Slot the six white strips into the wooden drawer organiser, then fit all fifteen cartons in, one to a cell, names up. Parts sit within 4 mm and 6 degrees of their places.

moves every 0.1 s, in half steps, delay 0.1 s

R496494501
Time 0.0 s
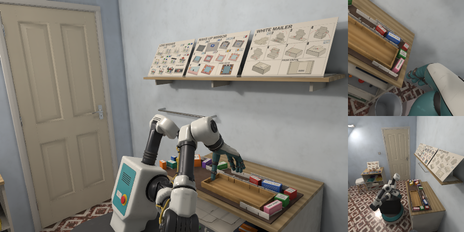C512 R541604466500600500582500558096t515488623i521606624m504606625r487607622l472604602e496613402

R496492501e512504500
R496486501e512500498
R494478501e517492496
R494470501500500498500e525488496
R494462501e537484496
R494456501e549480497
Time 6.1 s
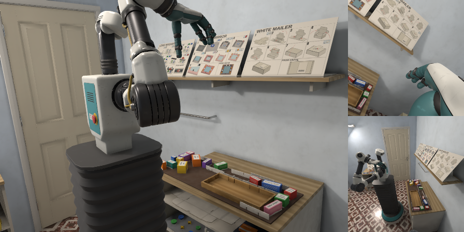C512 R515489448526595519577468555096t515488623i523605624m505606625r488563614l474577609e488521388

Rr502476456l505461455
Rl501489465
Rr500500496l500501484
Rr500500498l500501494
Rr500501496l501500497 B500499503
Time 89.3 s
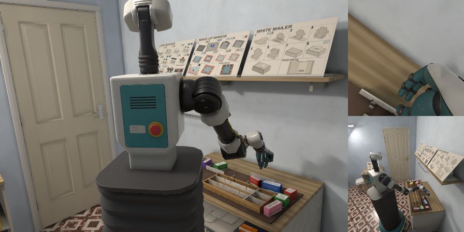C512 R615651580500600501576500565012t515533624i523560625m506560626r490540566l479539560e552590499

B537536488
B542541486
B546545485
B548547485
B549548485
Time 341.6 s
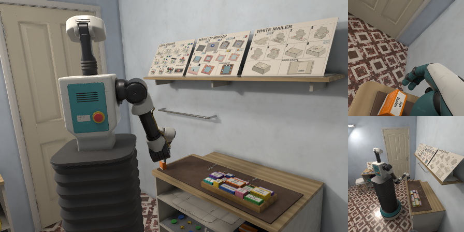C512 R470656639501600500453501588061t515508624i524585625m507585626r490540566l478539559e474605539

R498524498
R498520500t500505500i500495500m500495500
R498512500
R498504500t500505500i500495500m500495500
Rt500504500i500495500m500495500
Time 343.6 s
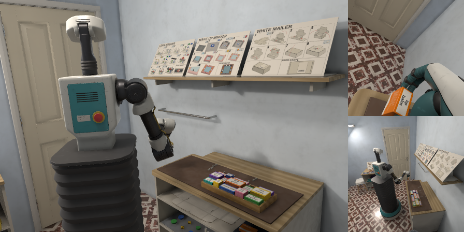C512 R470641638500600500453499588045t515515624i524576625m507576625r490541559l478540553e478604540

hold
B499498499
B496494494
B492487488
B488480481
B484474475
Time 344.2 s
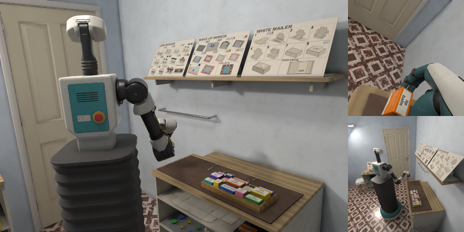C512 R478641635500600500456500590045t515515624i524576625m507576625r490541558l478541553e485604535

B481469470
B479465467
B478463465
B477463464
B477463465
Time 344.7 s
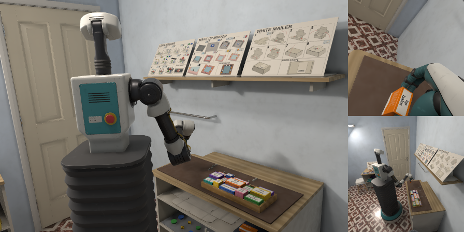C512 R508641618499600500466499594045t515515624i524576625m507576625r490541558l478541553e505604517

B478465467
B480469470
B483474474
B487479480
B492486487
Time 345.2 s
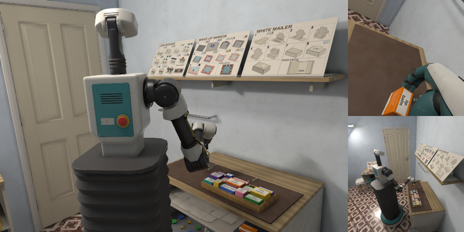C512 R535641597499600501476499597045t515515624i524576625m507576625r490541558l478541553e520604499

hold
hold
hold
R498498502
hold
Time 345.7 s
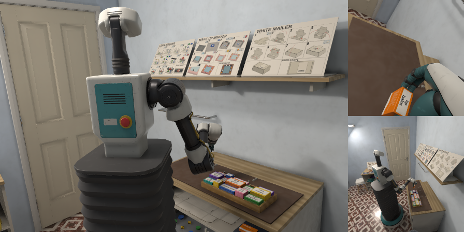C512 R538641595500600500478500597045t515515624i524576625m507576625r490541558l478541553e521604497

hold
hold
hold
hold
R519496479500494498500
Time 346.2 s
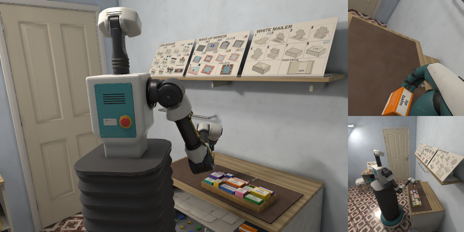C512 R539641594500600500478499597045t515515624i524576625m507576625r490541558l478541553e522604497

R547496455503486496500
R576498429505480497500
R588500414505476497500
R593498409505476497500
R593498409505474495500
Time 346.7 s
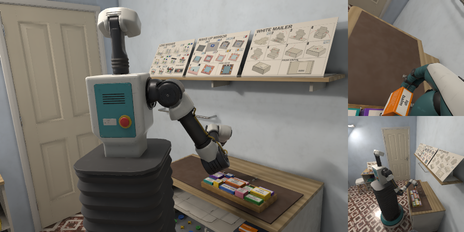C512 R553641581502600503465498594045t515515624i524576625m507576625r490541558l478541553e544593479

R590498411505474497500
R590500411505474497500
R592500411505474497500
R594500411507474497500
R592502415506476499500
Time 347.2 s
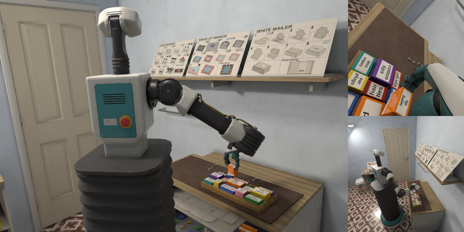C512 R575642560505600508446496584045t515515624i524576625m507576625r490541558l478541553e567563466

R585506422506478499500
R564518439504482499500
R543528456502486498500
R518522476
R505508491
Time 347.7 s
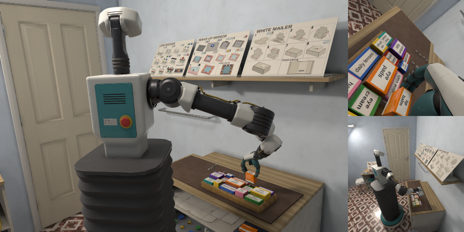C512 R592646545505599513434493575045t515515624i524576625m507576625r490541558l478541553e570558466

R498498500
hold
hold
R498500500
R498504500
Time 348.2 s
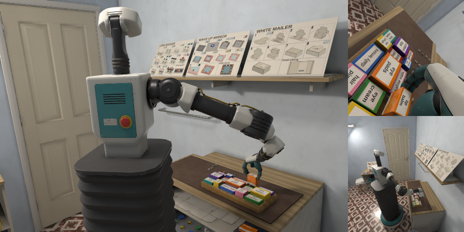C512 R592647544505599513434494575045t515515624i524576625m507576625r490541558l478541553e569558466

R496508501500500502500
R496508501
R498508502
R498508502
R496510501
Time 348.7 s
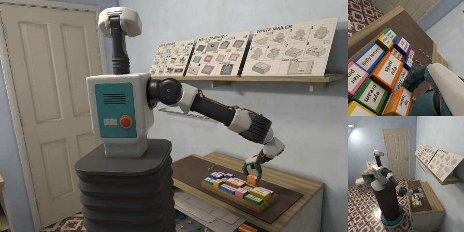C512 R592650545504599513434493575045t515515624i524576625m507576625r490541558l478541553e568563467

R496510501498500500500
R498508502
R498504500
R497502495
R498502498498500502500
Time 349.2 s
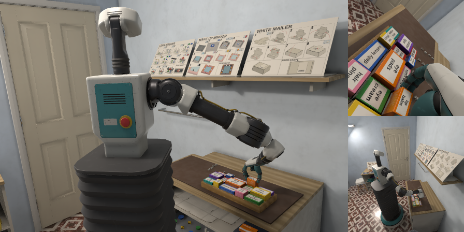C512 R592652544503599512434494575045t515515624i524576625m507576625r490541558l478541553e566566468

R500504502493500503500
R501506508487500504500
R501508508487500504500t501507500m499497500
R501508508488500502500
R501508508488500502500
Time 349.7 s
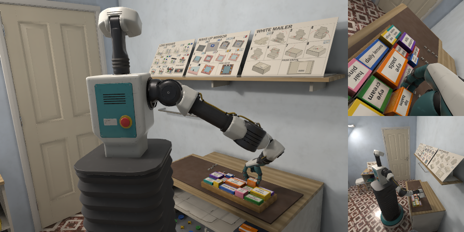C512 R592654545500600505434496575045t515515625i524576625m506576625r490541558l478541553e564572473

R499508508490500502500
R497508504
R498510500
R498508500
R498508500
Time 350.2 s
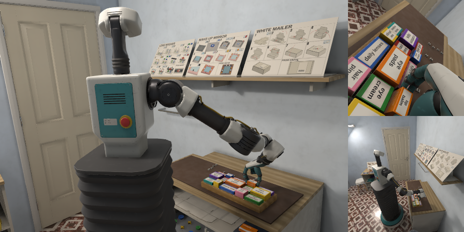C512 R593657546499600500434500575045t516515625i524576625m506576626r490541558l478541553e561576478

hold
hold
hold
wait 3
R496496499
hold
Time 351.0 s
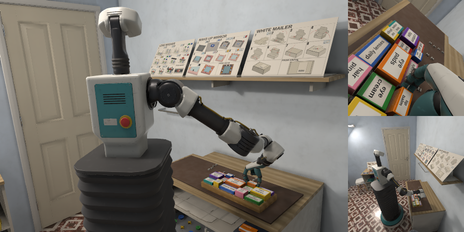C512 R593658546499600500434500575045t516515625i524576625m506576626r490541558l478541553e561577479

Rt500505499
Rt500502500i500499500m500499500
R498494500t500499500i500501500m500501500
Rt500497500i500503500m500503500
R496488499t500496500i500505500m500505500
R492466501t500494500i500507500m500508500r500500502l500500502
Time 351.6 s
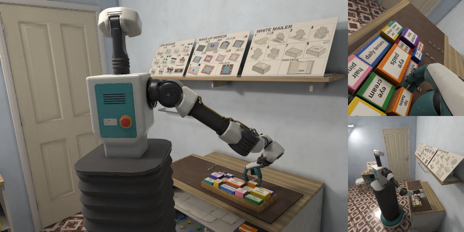C512 R593658546499600500434500575051t515512625i524579625m506579626r490541558l478541553e561576478

R482440501t500497500i500505500m500506500r500500504
R448432506m500503500l501498503
R410442509t500496500i500505500m500504500r500500504l501498503
R377464512t500484500i500516500m500516500r500500502l500499504
R366480514t500480499i500521499m500522500r500500502l500500503
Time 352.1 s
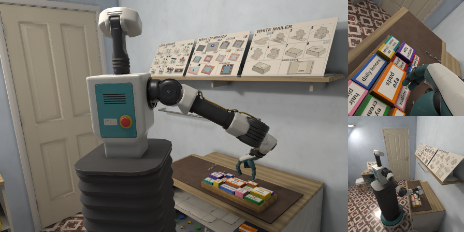C512 R579646547500600499434500575071t515504625i524590626m506589626r490541563l479539557e567563466

R366488516t500484497m500517499r500500502
R370488517500500500500t500492498
R370486515t500497499r500499501l500500501
R368484514r500499501
R370482515
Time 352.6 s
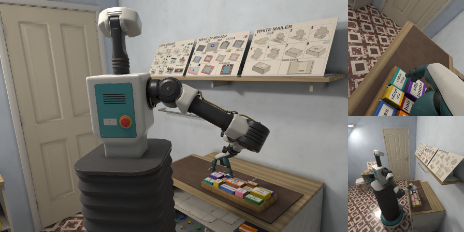C512 R548644551499600499434500575096t515488623i524606624m506606625r490541566l478539560e561570459

R372482515
R376484516
R380486516
R395490514500500498500
R416494509
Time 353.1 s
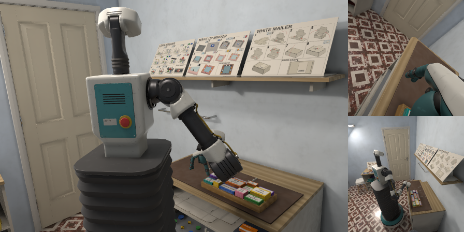C512 R520641555500600499434500575096t515488623i524606624m506606625r490540566l478539560e533597460

R448496506
R477498503
R496498501500500500500
R500498502
hold
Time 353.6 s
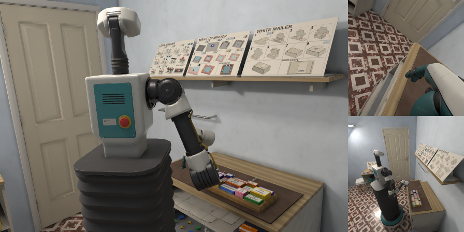C512 R514640555500600500434500575096t515488623i524606624m506606625r490540566l478539560e522603462

hold
hold
R495498503
hold
hold
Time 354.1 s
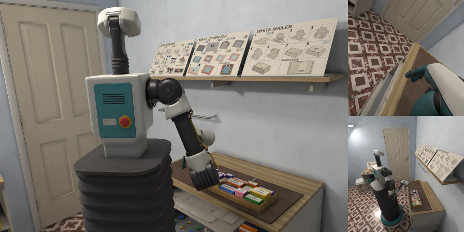C512 R514640556500600500434500575096t515488623i524606624m506606625r490540566l478539560e521603462

hold
hold
hold
hold
hold
